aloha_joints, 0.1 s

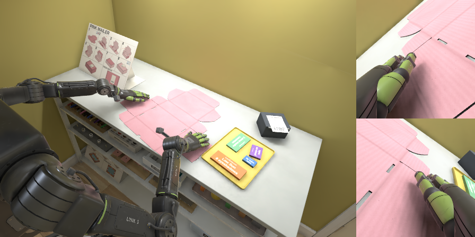R joints 28 29 -34 92 9 -61 47, 586 -217 788, 20 4 -98, 97 -17 19, 31, tips 55 104 75, 27 144 96, 5 155 100, -18 145 97, -40 122 87. L joints 53 35 -64 69 52 -35 18, 647 196 790, 15 -12 -98, -94 29 -18, 30, tips 55 -104 74, 27 -143 96, 4 -155 101, -18 -145 97, -40 -124 84. Torso joints 409. Base. Camera 6 -512 1565, 63 40 -67, 58 -81 7
[0.925, 0.616, -1.110, 1.205, 0.910, -0.615, 0.316, 0.32, 0.055, -0.104, 0.074, 0.027, -0.143, 0.096, 0.004, -0.155, 0.101, -0.018, -0.145, 0.097, -0.040, -0.124, 0.084, 0.483, 0.507, -0.597, 1.609, 0.153, -1.072, 0.826, 0.32, 0.055, 0.104, 0.075, 0.027, 0.144, 0.096, 0.005, 0.155, 0.100, -0.018, 0.145, 0.097, -0.040, 0.122, 0.087, 0.409, 0.000, 0.000, 0.000]

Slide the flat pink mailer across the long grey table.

[0.865, 0.698, -1.086, 1.361, 0.819, -0.657, 0.437, 0.30, 0.055, -0.104, 0.075, 0.027, -0.144, 0.097, 0.004, -0.152, 0.104, -0.017, -0.145, 0.097, -0.040, -0.123, 0.085, 0.440, 0.574, -0.594, 1.689, 0.229, -1.051, 0.775, 0.30, 0.055, 0.104, 0.075, 0.027, 0.143, 0.097, 0.004, 0.153, 0.102, -0.018, 0.144, 0.099, -0.040, 0.124, 0.084, 0.409, 0.000, 0.000, 0.000]
